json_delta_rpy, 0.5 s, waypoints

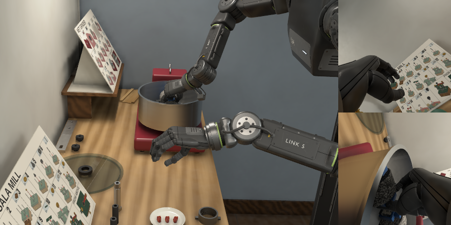R 459 -354 170, 7 -56 -82, 100 9 2, 7, tips 11 25 103, 13 53 105, 6 38 53, -9 36 47, -18 35 43. L 499 311 304, 58 0 -82, -82 0 -58, 22, tips 12 -22 104, 18 -57 106, 3 -57 106, -11 -58 102, -23 -59 92. Base. Camera 520 1165 795, -3 -91 -40, -100 2 5

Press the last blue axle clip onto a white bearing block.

{"right": {"position": {"x": 1.0, "y": -1.0, "z": -0.6}, "rotation": {"roll": 0.0, "pitch": 0.1, "yaw": 0.0}, "grip": 0.00, "thumb": {"thumb_x": 2.1, "thumb_y": 12.1, "thumb_z": -3.0}, "index": {"index_x": 2.0, "index_y": -14.9, "index_z": -5.0}, "middle": {"middle_x": 0.0, "middle_y": -0.5, "middle_z": 0.6}, "ring": {"ring_x": -0.2, "ring_y": 0.2, "ring_z": -0.1}, "little": {"little_x": 0.3, "little_y": 0.0, "little_z": 0.0}}, "left": {"position": {"x": 2.0, "y": -1.3, "z": -0.5}, "rotation": {"roll": 0.1, "pitch": 0.1, "yaw": 0.0}, "index": {"index_x": -0.1, "index_y": 0.2, "index_z": -0.1}, "middle": {"middle_x": 0.0, "middle_y": 0.3, "middle_z": -0.1}, "little": {"little_x": -0.6, "little_y": -0.1, "little_z": 0.0}}, "base": {"forward": 0.0, "left": -0.1, "turn_left": 0.0}}
